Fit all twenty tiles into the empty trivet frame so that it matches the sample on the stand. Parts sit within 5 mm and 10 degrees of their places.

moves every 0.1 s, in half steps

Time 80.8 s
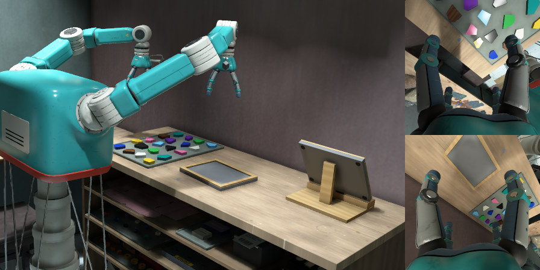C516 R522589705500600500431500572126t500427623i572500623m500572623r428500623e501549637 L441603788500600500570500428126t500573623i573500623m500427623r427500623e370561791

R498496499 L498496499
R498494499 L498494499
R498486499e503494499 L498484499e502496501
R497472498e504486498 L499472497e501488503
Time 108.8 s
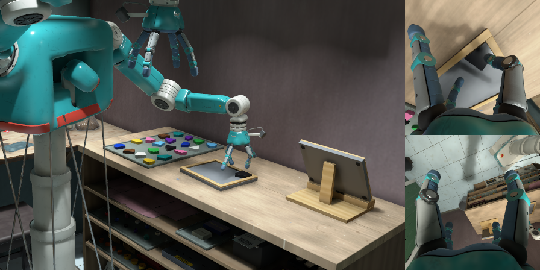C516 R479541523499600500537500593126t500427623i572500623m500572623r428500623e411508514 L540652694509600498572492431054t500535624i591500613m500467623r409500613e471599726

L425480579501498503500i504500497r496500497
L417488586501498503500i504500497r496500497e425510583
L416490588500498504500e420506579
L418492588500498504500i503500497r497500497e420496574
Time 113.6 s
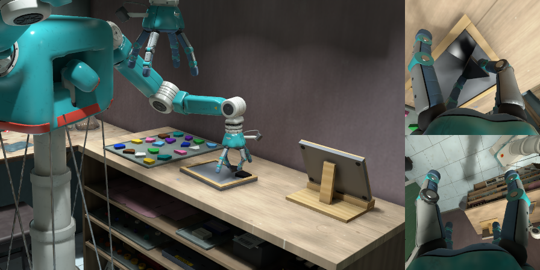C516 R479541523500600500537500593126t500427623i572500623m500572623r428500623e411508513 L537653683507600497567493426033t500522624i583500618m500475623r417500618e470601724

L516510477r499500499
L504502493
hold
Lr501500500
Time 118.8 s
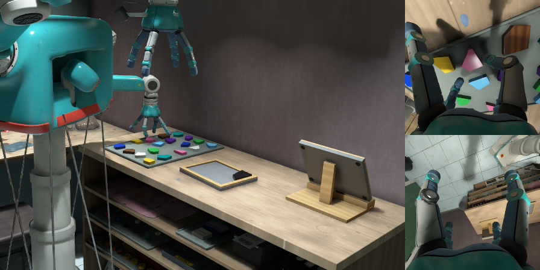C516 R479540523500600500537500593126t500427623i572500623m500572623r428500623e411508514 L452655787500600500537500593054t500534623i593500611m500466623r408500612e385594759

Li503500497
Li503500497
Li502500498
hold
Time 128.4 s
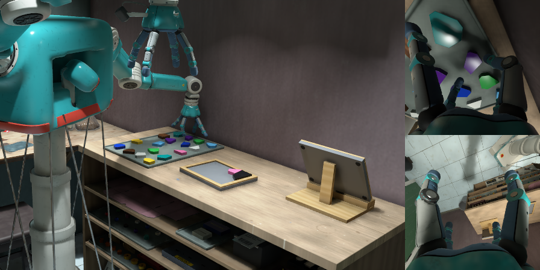C516 R479540523500600500537500593126t500427623i572500623m500572623r428500623e411508514 L494656800497600502561500580054t500534624i593500611m500466623r409500613e432590767

L500498500
hold
hold
L498508504501498498500t500494500m500505500r495500496
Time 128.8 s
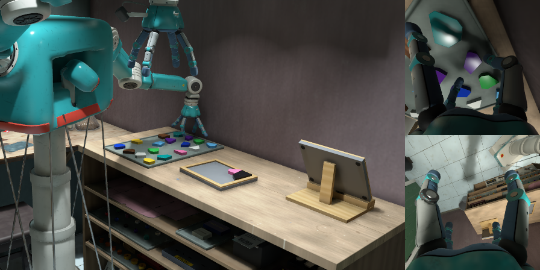C516 R479540523500600500537500593126t500427623i572500623m500572623r428500623e411508514 L495656800497600503560500580054t500534624i593500611m500466623r409500613e432590767

L497518505
L498524504500498500500t500494500m500506500
L499522502t500494500m500506500
L500514500t500494500m500505500
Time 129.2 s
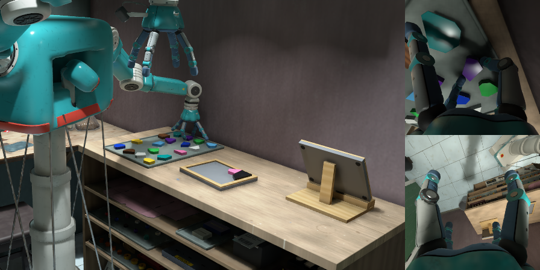C516 R479540523500600500537500593126t500427623i572500623m500572623r428500623e411508514 L494661801497600503559499580039t500526624i593500611m500473623r404500609e433591765

Lt500494500m500506500
Lt500499499m500501499
L497494501t500496498i502500498m500507498r501500500
L499482502t500495498i499500500m500508497r503500503
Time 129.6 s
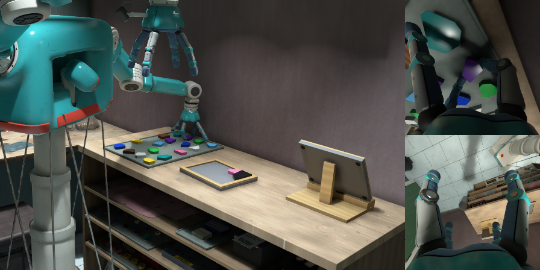C516 R479540523500600500537500593126t500427623i572500623m500572623r428500623e411508514 L494661801497600503559499580036t500524623i593500612m500474623r405500610e433591765

L502468496498502499500i498500502r504500504
L505462476498516499500i498500502r505500504
L514464449500532500500t500495498r505500504e483500503
L524468420500548500500i499500501e489506499
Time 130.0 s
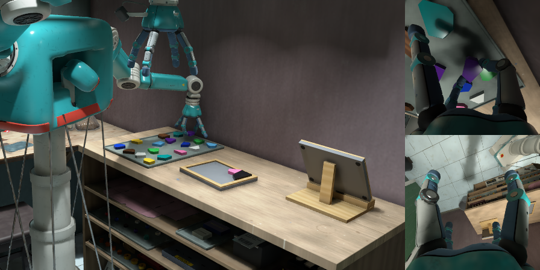C516 R479540523500600500537500593126t500427623i572500623m500572623r428500623e411508514 L497654793498600503572499570036t500524623i590500614m500475623r412500615e430590767

L534476396497558501500e498508495
L538482385497564501500e508508493
L538486385498564499500e518508491
L535488386498564499500e527508487
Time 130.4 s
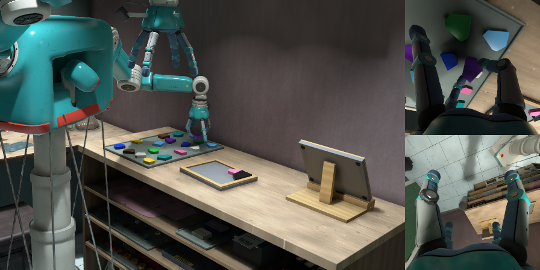C516 R479540523500600500537500593126t500427623i572500623m500572623r428500623e411508514 L505651769499600503596500529035t500523623i589500615m500475623r413500616e432592765

L536490384498564499500e535508484
L537492382498564499500e544508479
L538494380500566500500e551510474
L537496382500564500500e556510468
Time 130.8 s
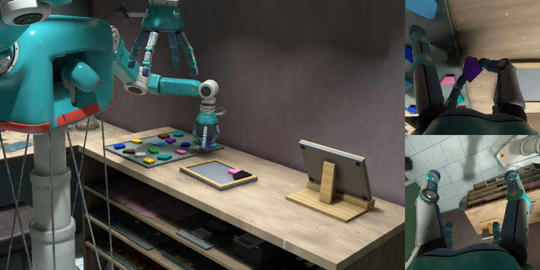C516 R479540523500600500537500593126t500427623i572500623m500572623r428500623e411508513 L513650743500600503598500481035t500523623i589500615m500475623r413500616e441593761

L536498384498564499500e558510464
L536498384498564499500e562510457
L536500384500564500500e563510451
L536502384500564500500e564508443
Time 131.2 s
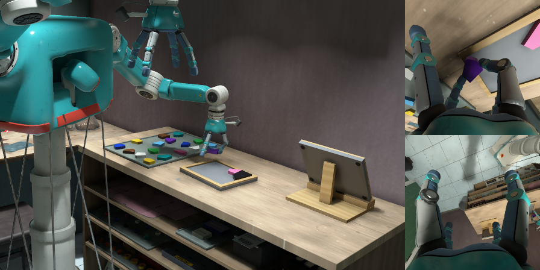C516 R479540523500600500537500593126t500427623i572500623m500572623r428500623e411508513 L521650718501600503578501438035t500523623i589500615m500475623r413500616e454596752

L537504382500564500500e564508436
L537506382500564500500e562506430
L534510387500562500500e558502428
L526514412499550497500e541502440
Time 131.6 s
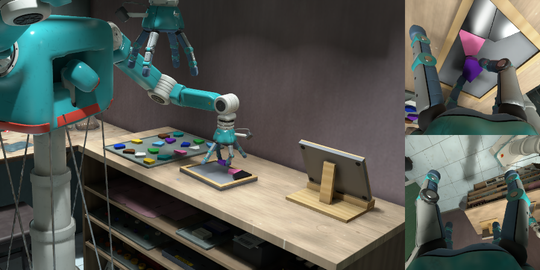C516 R479541523500600500537500593126t500427623i572500623m500572623r428500623e411508513 L528652696502600503546502411035t500523623i589500615m500475623r413500616e467597737

L517518439499536497500
L506512470500520500500
hold
hold
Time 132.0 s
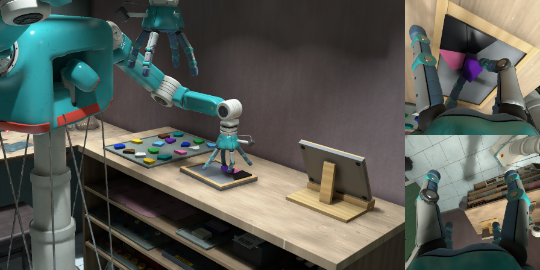C516 R479541523500600500537500593126t500427623i572500623m500572623r428500623e411508513 L530655688502600502530502405035t500523623i589500615m500475623r413500616e471597731

hold
hold
hold
L499496502
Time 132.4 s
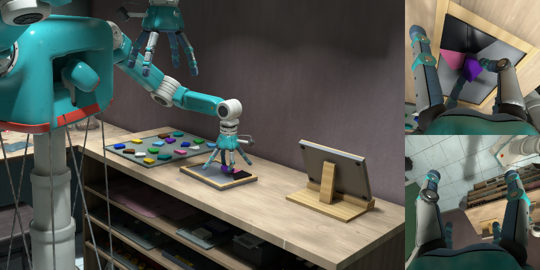C516 R479540523500600500537500593126t500427623i572500623m500572623r428500623e411508513 L530655688502600502530501405035t500523623i589500615m500475623r413500616e471597731

hold
hold
L497496501
hold
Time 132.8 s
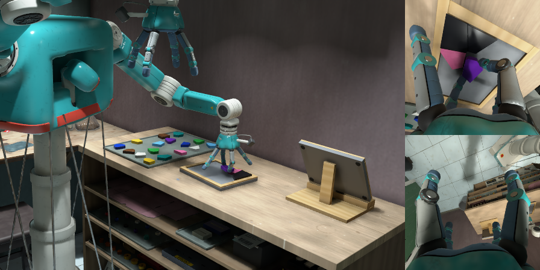C516 R479540523500600500537500593126t500427623i572500623m500572623r428500623e411508513 L530655688502600502530501405035t500523623i589500615m500475623r413500616e471597731

L497498501
L497504501501502498500
L498510499501504498500
L498518499
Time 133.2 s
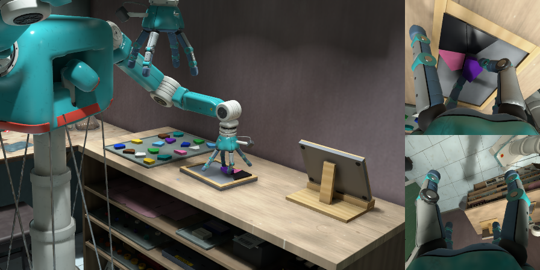C516 R479540523500600500537500593126t500427623i572500623m500572623r428500623e411508513 L530656688503600503529502404035t500523623i589500615m500475623r413500616e471597731

L500520500500502500500
L504514502
L508502502
hold
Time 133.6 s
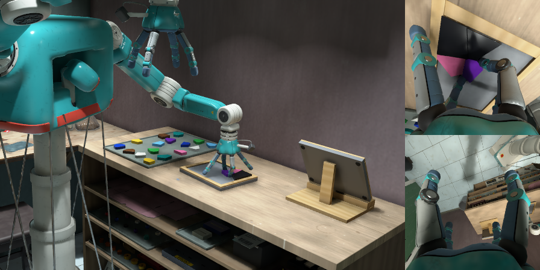C516 R479540523500600500537500593126t500427623i572500623m500572623r428500623e411508513 L531659688503600502528502404035t500523623i589500615m500475623r413500616e471598729

hold
hold
Lt500498499m500504499r499500499
L500496500t500500501m500501500r499500500
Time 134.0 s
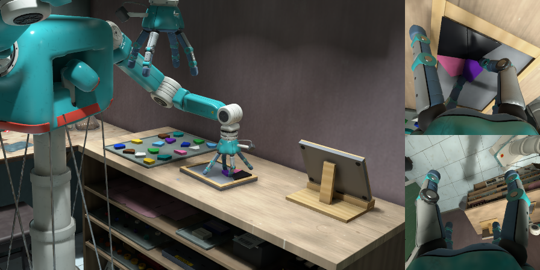C516 R479540523500600500537500593126t500427623i572500623m500572623r428500623e411508513 L531659688503600502528502404036t500524623i589500615m500475623r413500616e471597729

L500494500t500501500m500498500
L500492500t500502500m500497500
L497482501t500504499m500496500r499500500
L496472504t500509500i502500498m500492500r497500498
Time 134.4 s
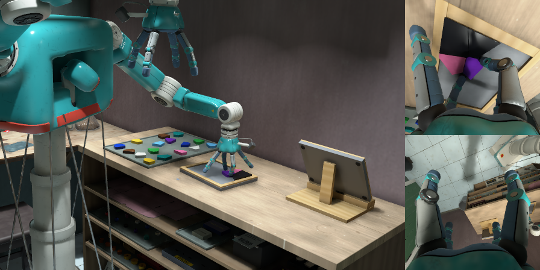C516 R479541523500600500537500593126t500427623i572500623m500572623r428500623e411508513 L531657688503600503528502404043t500527623i589500615m500471623r412500615e471597730

L486468524500502500500t500513500i504500496m500489500r495500496
L472470546500504500500t500510500i504500497
L458474575500506500500i507500494r494500495e457490572
L445480596499508502500i506500495r494500495e443486588
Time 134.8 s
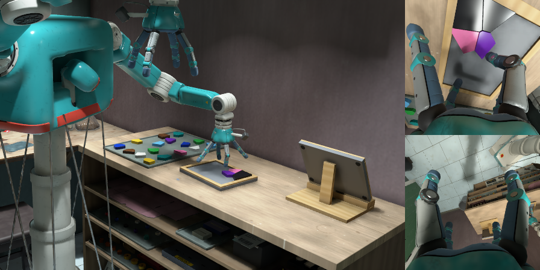C516 R479541523499600500537500593126t500427623i572500623m500572623r428500623e411508513 L525651700503600503525502403064t500538623i592500612m500462624r408500613e466595740

L439484604499510502500i505500495r494500495e434476592
L438488605499510502500i503500497r497500497e431466588
L438490605500510500500i503500497e428460580
L438494605500508500500
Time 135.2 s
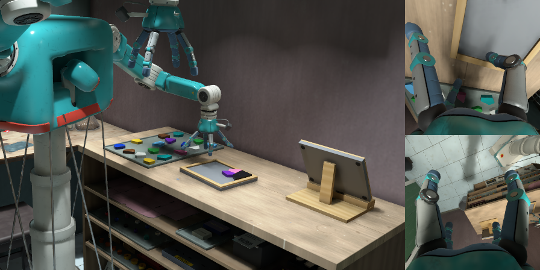C516 R479540523499600500537500593126t500427623i572500623m500572623r428500623e411508514 L511649723503600502517501402064t500539623i592500612m500461624r405500609e452588759

L439496604499508502500r499500499
L439496604499508502500
L441498605499510502500
L440498606501510503500e430452541
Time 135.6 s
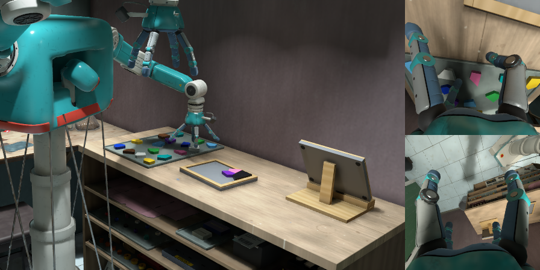C516 R479540523499600500537500593126t500427623i572500623m500572623r428500623e411508513 L499649745501600501511501401064t500539623i593500612m500461624r404500608e436576772

L438500605502508501500
L439502604500508500500
L439504604500508500500
L439506604501508503500
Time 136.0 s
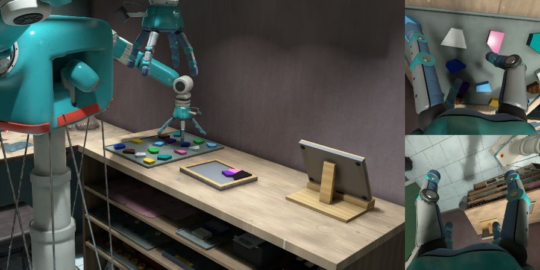C516 R479540523500600500537500593126t500427623i572500623m500572623r428500623e411508514 L485650767501600501505500400064t500539623i593500612m500461624r404500608e421567779

L439510604501510503500
L443514601500510500500
L453518580500506500500e467506499
L466518555500504500500
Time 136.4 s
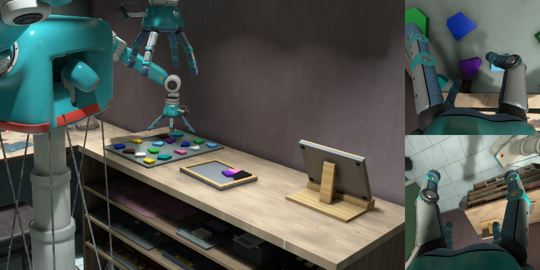C516 R479540523500600500537500593126t500427623i572500623m500572623r428500623e411508514 L475654786500600500499500400064t500539623i593500612m500461624r404500608e412564780

L485512526
L496504509502502501500
hold
hold
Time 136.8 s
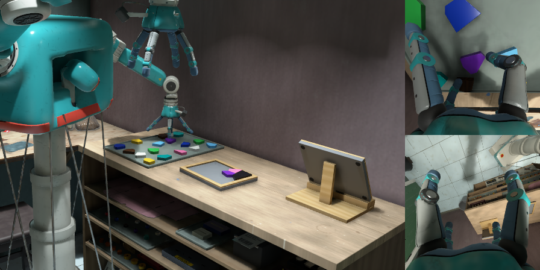C516 R479540523500600500537500593126t500427623i572500623m500572623r428500623e411508513 L474655788500600500497500400064t500539623i593500612m500461624r404500608e411565779

hold
hold
hold
L501498498
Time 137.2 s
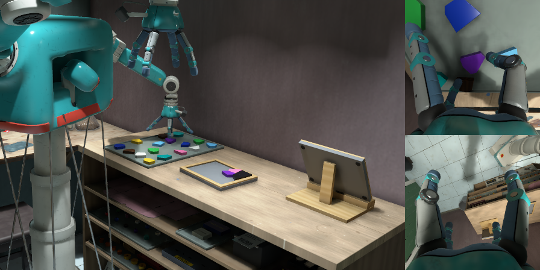C516 R479540523500600500537500593126t500427623i572500623m500572623r428500623e411508513 L474655788500600501498501400064t500539623i593500612m500461624r404500608e411565779

hold
hold
hold
L500510496t500495500m500506500
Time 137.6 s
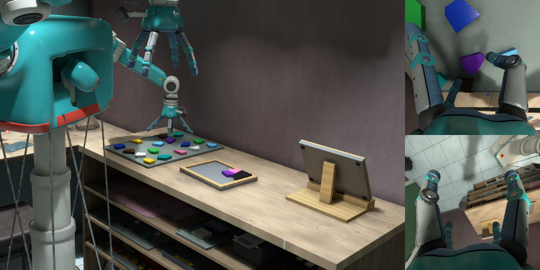C516 R479540523500600500537500593126t500427623i572500623m500572623r428500623e411508513 L474656788500600501497501400064t500539623i593500612m500461624r404500608e411565779

L499524493
L500530496500498500500t500495500
L498528499t500494500m500506500
L498516499t500494500m500506500
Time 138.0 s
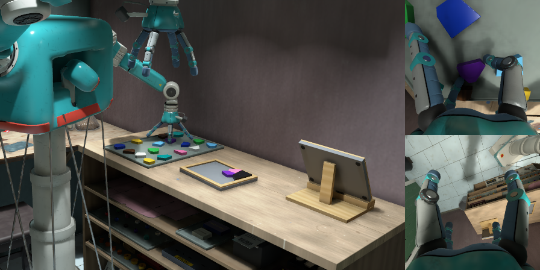C516 R479540523500600500537500593126t500427623i572500623m500572623r428500623e411508513 L474662787500600501498501400050t500532623i593500612m500468624r404500608e413569778

Lt500494500m500506500
Lt500494500m500506500
L499494502t500496499i503500497m500506498r501500501
L499482502t500495498i501500499m500509497r504500504
